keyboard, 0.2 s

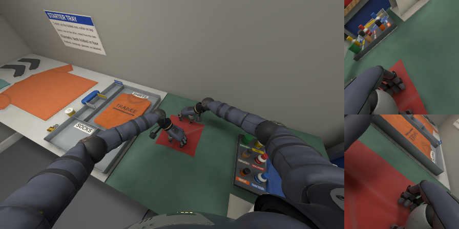R 93 672 506, -1 100 1, -92 -1 40, 43, tips 15 18 124, 21 75 125, 5 76 125, -13 76 122, -27 78 109. L 24 672 338, 1 100 0, -92 1 40, 42, tips 15 -18 125, 21 -75 126, 4 -76 126, -13 -76 122, -27 -78 109. Base. Head -8 50. Camera 687, 0 77 64, 100 0 0

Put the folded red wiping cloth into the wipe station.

R> x19 thumb 0 2 0 index 0 -3 0 middle 0 -3 0 ring 0 -2 0 little 0 -2 0 L> r1 x11 thumb 0 -3 0 index 0 3 0 middle 0 3 0 ring 0 2 0 little 0 2 0
